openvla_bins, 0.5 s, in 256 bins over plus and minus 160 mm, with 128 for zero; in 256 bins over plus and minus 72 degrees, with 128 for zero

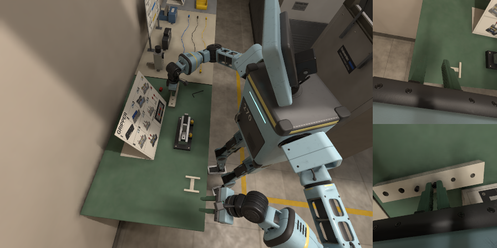R -89 -210 1236, -6 53 85, -12 84 -53, 9. L 66 312 693, -71 27 66, 17 -83 52, 30. Base. Camera 984, 6 -53 -85

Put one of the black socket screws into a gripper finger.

129 122 116 128 128 128 1 128 128 128 128 128 128 69 128 128 128
